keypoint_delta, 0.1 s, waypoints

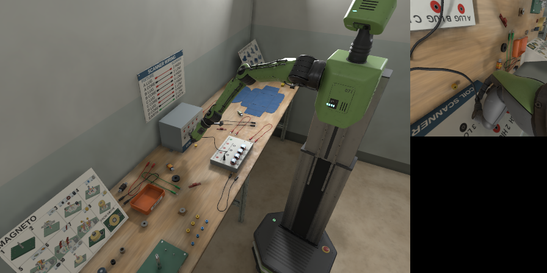R -90 961 1273, -51 56 65, -41 51 -76, 1, tips 18 35 107, 20 57 108, 7 45 62, -10 43 55. Base. Camera 1059, -1 61 79, 100 1 0

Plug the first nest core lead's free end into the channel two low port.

R498499501501504497504500504t501509495i501491494m500500500r500500500 B500500500
